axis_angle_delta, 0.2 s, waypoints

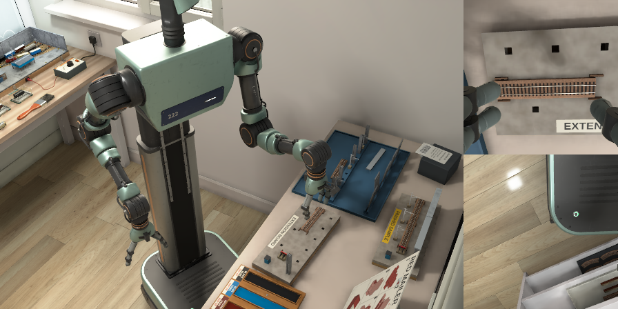R 99 -241 670, 0 0 -100, -1 100 0, 126, tips 0 -75 146, 12 74 147, -12 74 147. L 440 253 875, 2 6 -100, 22 -97 -6, 75, tips 0 51 146, 12 -41 147, -12 -42 147. Base. Camera 1314 -651 2139, -64 42 -64, 58 82 -4

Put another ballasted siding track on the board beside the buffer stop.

right position: 0.0 0.0 0.0
left position: 0.0 0.0 0.0; rotation: -0.70 0.71 0.00 0.1; gripper: 5.6; thumb: 0.0 -0.9 0.0; index: 0.0 1.2 0.0; middle: 0.0 1.2 0.0
base: 0.0 0.0 0.0
